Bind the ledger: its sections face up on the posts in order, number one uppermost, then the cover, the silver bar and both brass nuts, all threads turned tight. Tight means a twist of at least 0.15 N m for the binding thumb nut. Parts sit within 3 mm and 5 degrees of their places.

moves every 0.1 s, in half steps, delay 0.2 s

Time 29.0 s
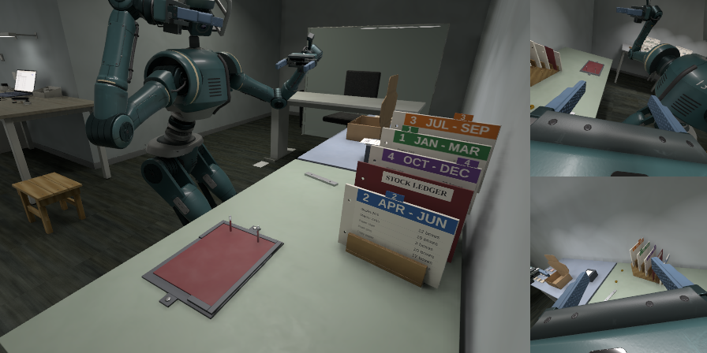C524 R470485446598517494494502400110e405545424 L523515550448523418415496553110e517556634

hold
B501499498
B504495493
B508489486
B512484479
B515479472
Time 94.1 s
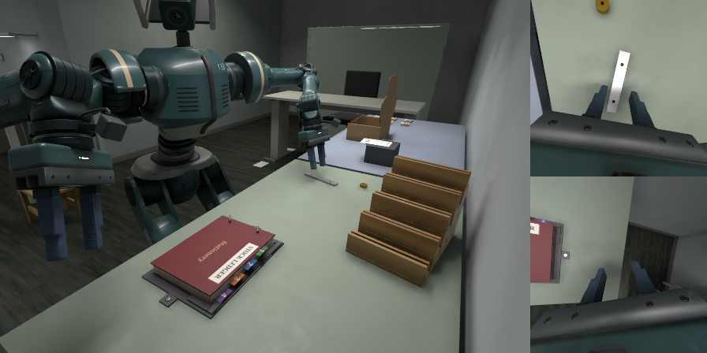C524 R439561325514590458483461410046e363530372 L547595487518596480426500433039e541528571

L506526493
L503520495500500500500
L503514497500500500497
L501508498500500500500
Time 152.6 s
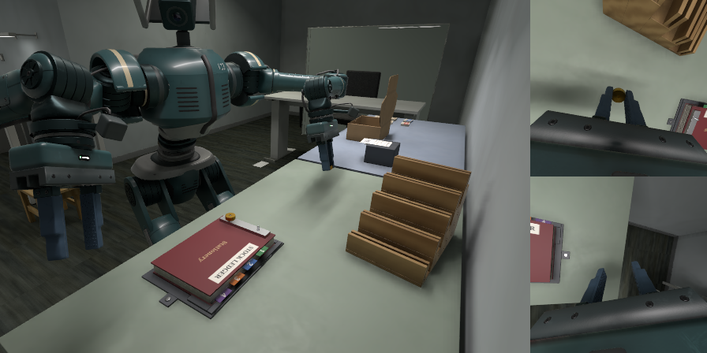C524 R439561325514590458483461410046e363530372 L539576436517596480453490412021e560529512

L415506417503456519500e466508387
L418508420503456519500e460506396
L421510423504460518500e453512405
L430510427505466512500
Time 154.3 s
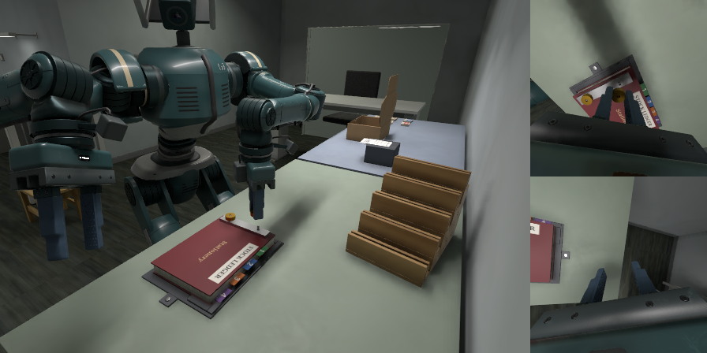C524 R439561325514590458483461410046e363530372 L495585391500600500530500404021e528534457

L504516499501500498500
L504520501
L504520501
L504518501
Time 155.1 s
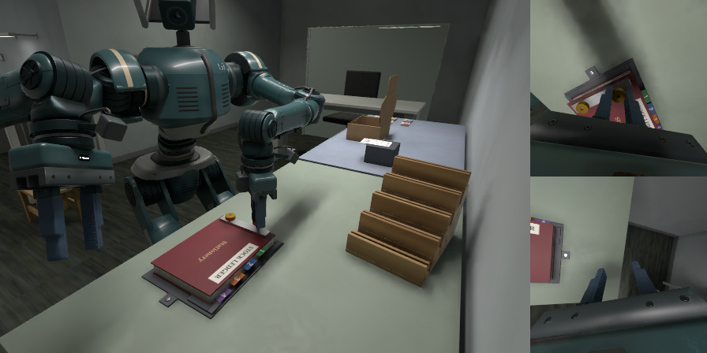C524 R439561325514590458483461410046e362529372 L496590391501600500529500404021e528536458

L500510500
L500506500
L498504499
hold
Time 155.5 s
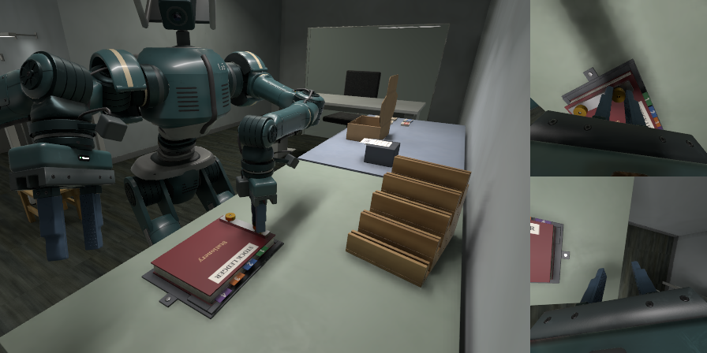C524 R439561325514590458483461410046e363529372 L496593391501600500529500404021e528537458

hold
L500502500501546498509
L500502500501592498500
L500500500502610501500
L498500499502612501500
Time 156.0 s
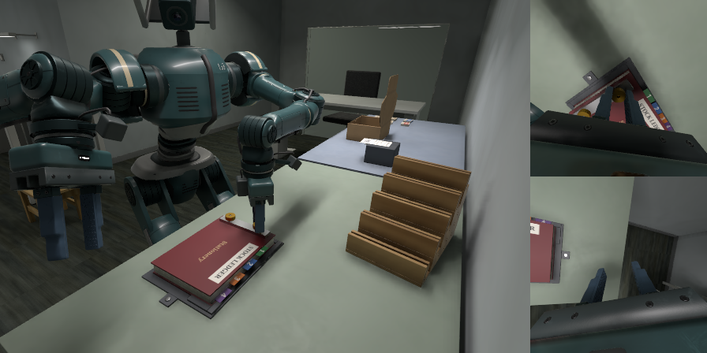C524 R439561325514590458483461410046e363529372 L496593391502600500507500400022e528537458

L498500499502612499500
L500500500502612499500
L500500500502612501500
L500500500502610501500
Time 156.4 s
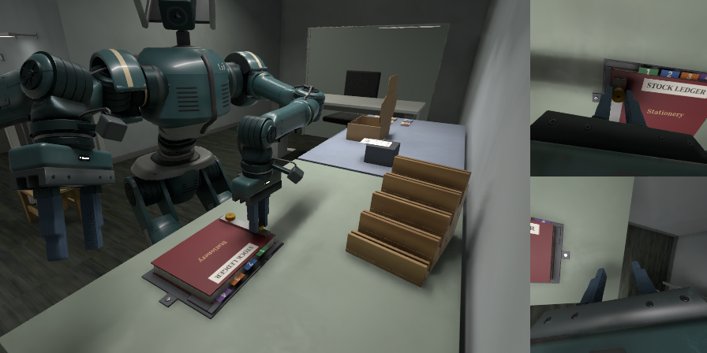C524 R439561325514590458483461410046e363530372 L496593390502600500430501428022e528535457

L500500500502610499500
L500500500502612499500
L500500500502612501500
L500500500502612501500
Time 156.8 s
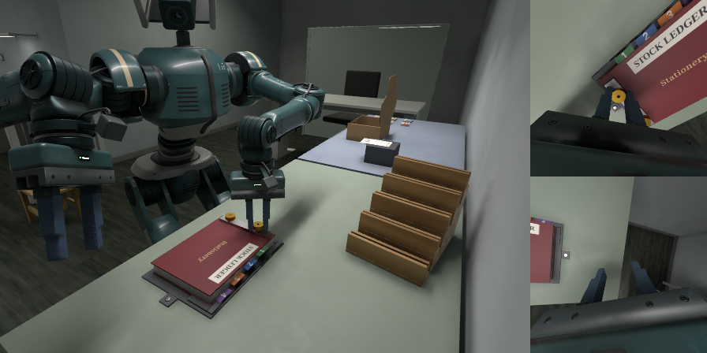C524 R439561325514590458483461410046e363529372 L496593390501600500401501514022e528533457

L500500500502610501500
L500500500502610499500
L500500500502612499500
L500500500502612501500
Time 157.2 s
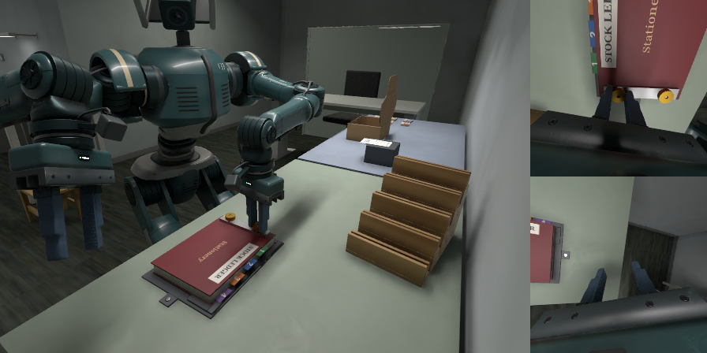C524 R439561325514590458483461410046e363529372 L495593390501600501444500583022e528531457

L500500500502612501500
L500500500502612501500
L502500501502612501500
L502500501502612501500
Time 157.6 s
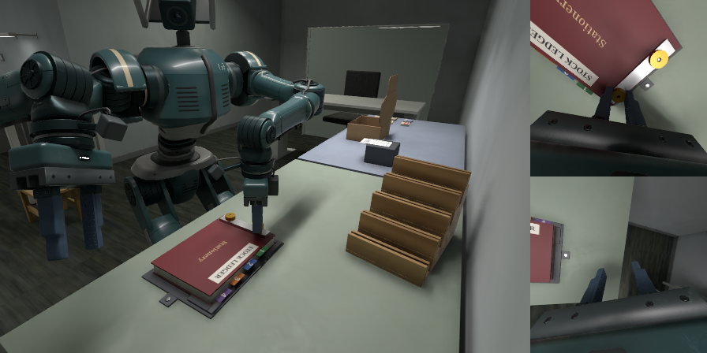C524 R439561325514590458483461410046e363530372 L495593391501600501524499597022e528530457

L502500501502610499500
L500500500502610499500
L500500500502612501500
L500500500502596501500
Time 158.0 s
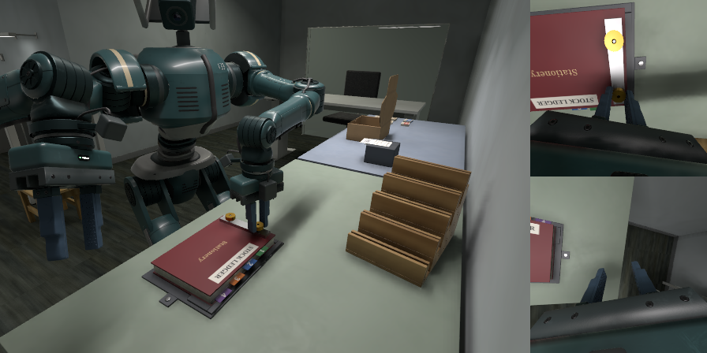C524 R439561325514590458483461410046e363529372 L496593391501600501588498548022e528530457

L500500500500518500500
L500500500498436499510
L501500498498398499500
L500500500498390499500
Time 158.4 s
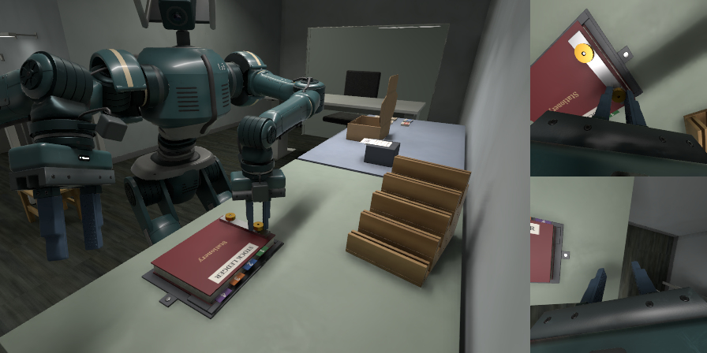C524 R439561325514590458483461410046e363529372 L496593391501600501597499524023e528529457

L498500499498388499500
L500500500498388499500
L500500500498388501500e500512500
L500500500498388501500
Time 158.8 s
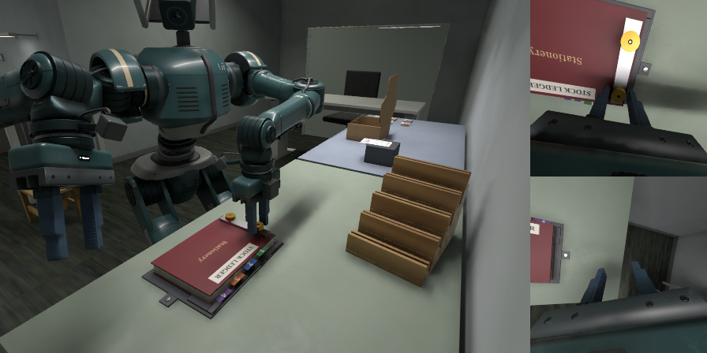C524 R439561325514590458483461410046e363529372 L495593391502600500549499587032e528530457

L500502500498390499500
L500500500498390499500
L500500500498388499500
L502500501498388499500
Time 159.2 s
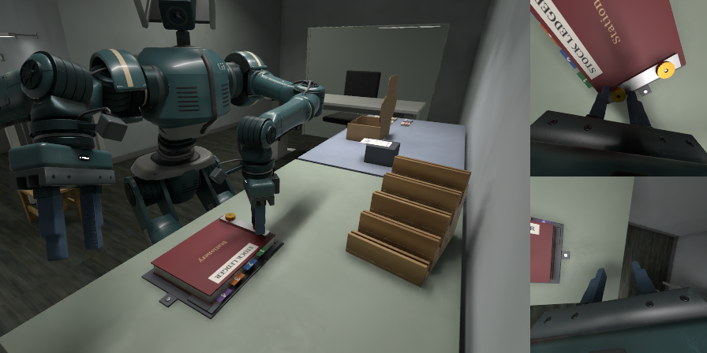C524 R439561325514590458483461410046e363529372 L495593391501600500458500591032e528532457

L500500500498388501500
L500500500498388501500
L500500500498390499500
L500500500498390499500
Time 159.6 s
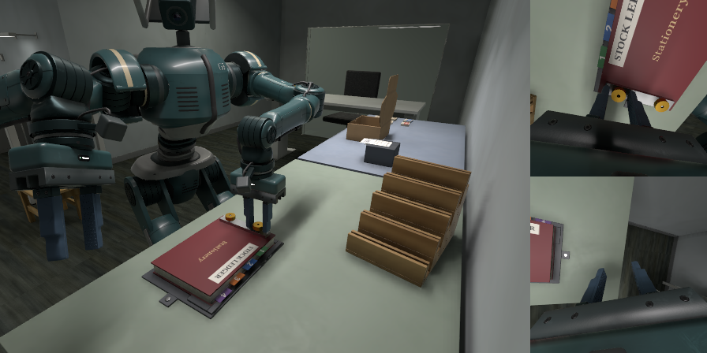C524 R439561325514590458483461410046e362529372 L496593391501600500408501539032e528532457

L498500499498388499500
L500500500498388499500
L501500498498388501500
L500500500498390501500
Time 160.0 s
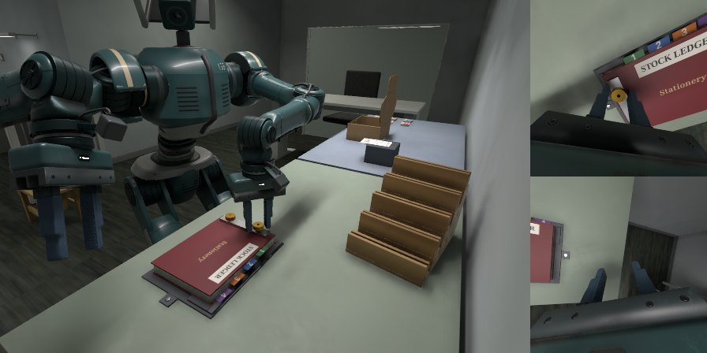C524 R439561325514590458483461410046e362529372 L496593391502600500409502458032e528533457

L500500500500390500500
L500500500500388500497
L500500500498388499500e498516501
L500500500498396499500
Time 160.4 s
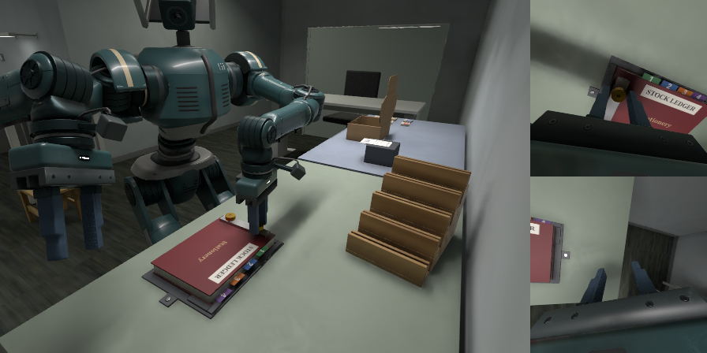C524 R439561325514590458483461410046e363529372 L496593390501600501470501405032e528535457

L500500500498434499500
hold
hold
hold
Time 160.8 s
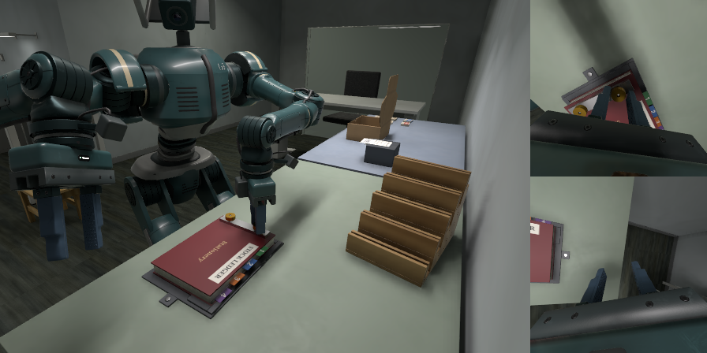C524 R439561325514590458483461410046e363530372 L496593390502600500530500405029e527537457

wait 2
L500500500502546501491
L500500500502592501500
L500500500502610501500
L500500500502612501500
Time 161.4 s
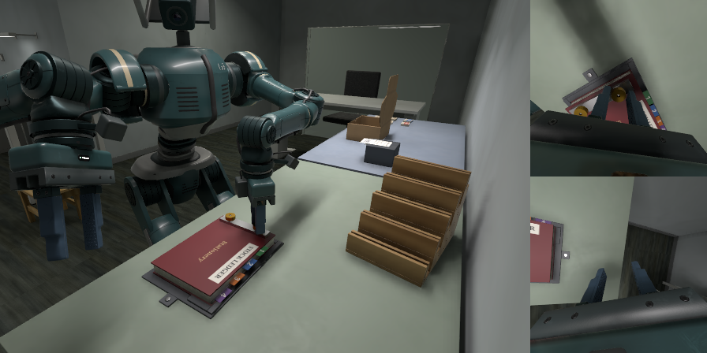C524 R439561325514590458483461410046e363530372 L496593391501600501507501400023e528536457

L500500500502612501500
L500500500502612501500
L500500500501612498500
L500500500501610498500
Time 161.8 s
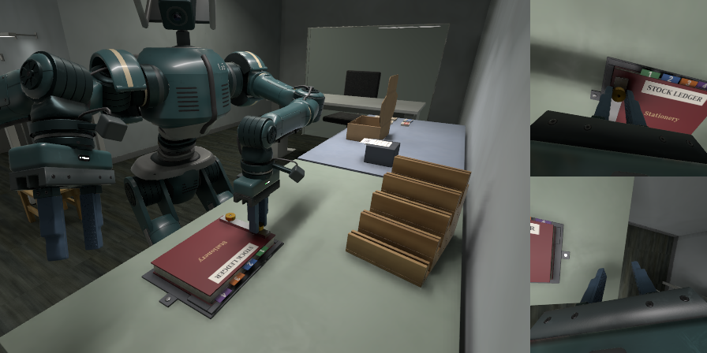C524 R439561325514590458483461410046e363530372 L496593391501600501438501421022e528535457

L500500500502610501500
L500500500502612501500
L500500500502612499500
L500500500502612499500
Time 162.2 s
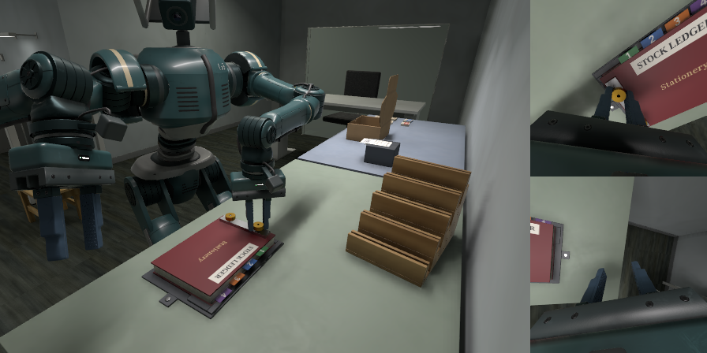C524 R439561325514590458483461410046e363530372 L496593391501600500400501493022e528533457

L500500500502612501500
L500500500502612501500
L500500500502612501500
L500500500502612501500
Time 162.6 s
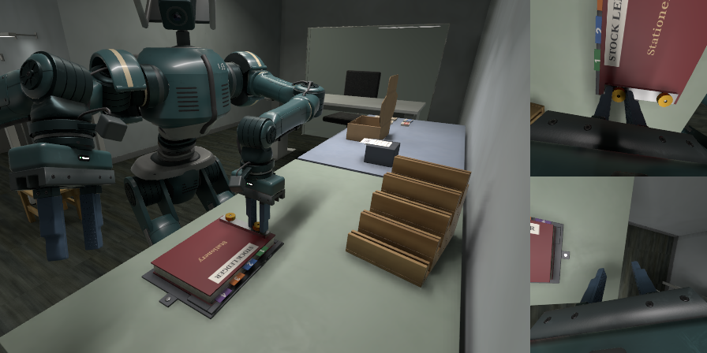C524 R439561325514590458483461410046e363530372 L496593391501600500428501569022e528532457

L500500500502610501500
L500500500502610499500
L500500500502612499500
L500500500502612501500
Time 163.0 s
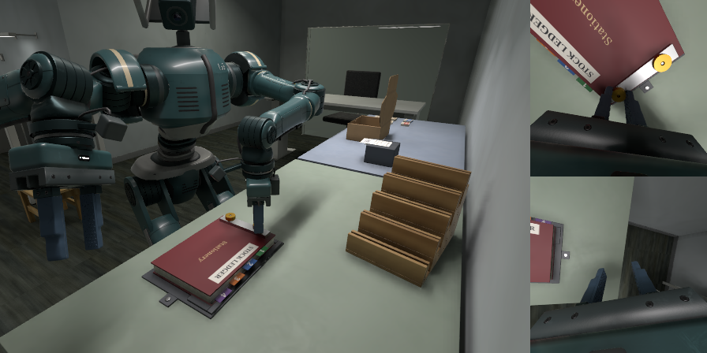C524 R439561325514590458483461410046e363530372 L496593391501600500503500600022e528531457

L500500500502612501500
L500500500502612501500
L500500500502612499500
L500500500502596499500
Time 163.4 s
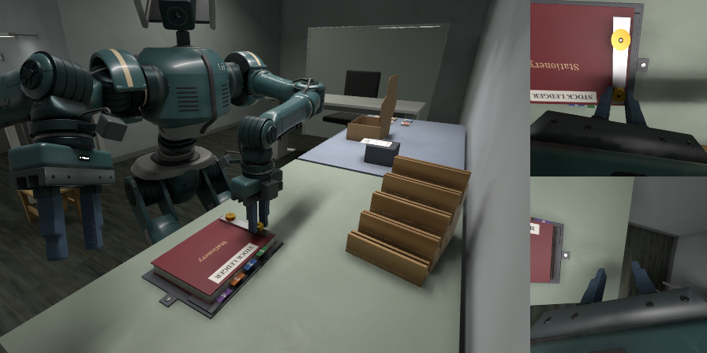C524 R439561325514590458483461410046e363530372 L496593390501600500583499556022e528530457

L500500500500518500500
L500500500500436500509
L500500500498396499500
L500500500498388499500
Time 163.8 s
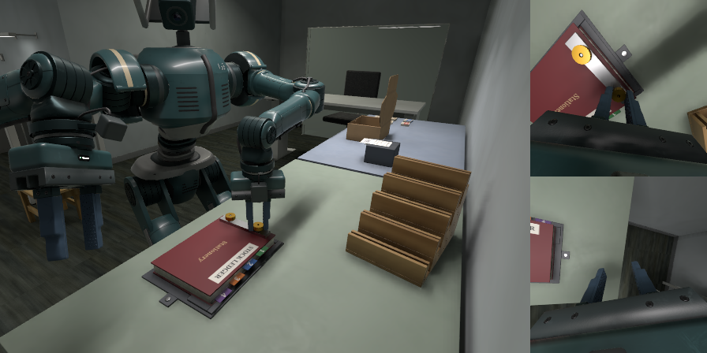C524 R439561325514590458483461410046e363530372 L496593390501600500599499515022e528529457

L500500500498388499500
L500500500498388501500
L500500500498390501500
L500500500498390499500e499514502
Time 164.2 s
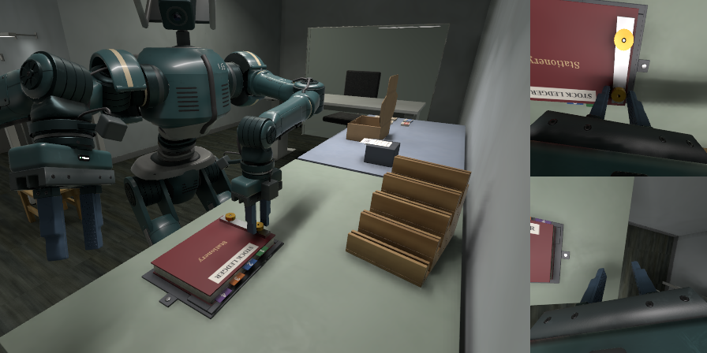C524 R439561325514590458483461410046e363530372 L496593390502600500549499587031e528530457

L500500500498388499500
L500500500498388501500
L500500500498388499500
L500500500498388499500
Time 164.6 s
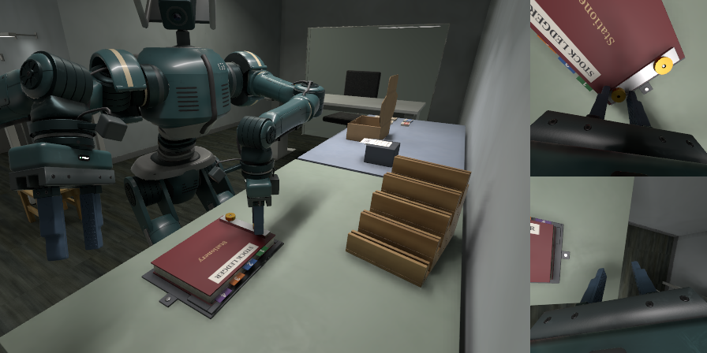C524 R439561325514590458483461410046e363529372 L496593390501600500478500598031e528532457

L500500500498390501500
L500500500498390501500
L500500500498388499500
L500500500498388499500
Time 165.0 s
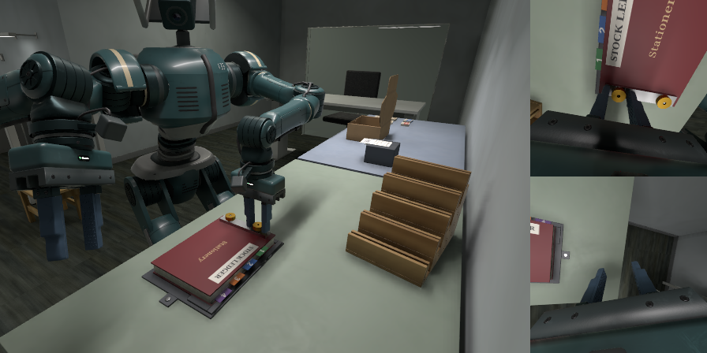C524 R439561325514590458483461410046e362529372 L496593391501600500408501540031e528533457

L500500500498388499500
L500500500499388502500
L500500500498390501500
L500500500498390499500
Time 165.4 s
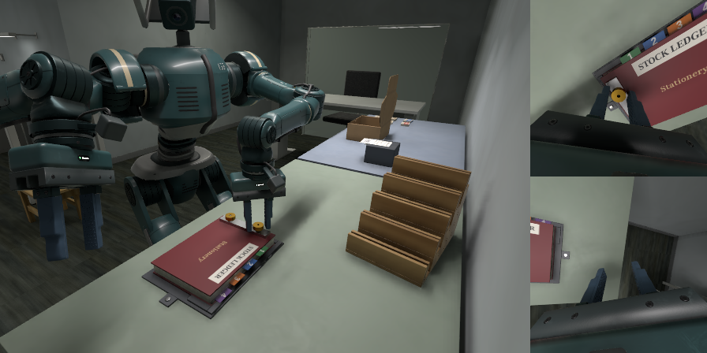C524 R439561325514590458483461410046e362529372 L496593390502600500409501458031e528534457

L500500500498388499500
L498500499498388499497
L500500500500390500500
L500500500499396502500
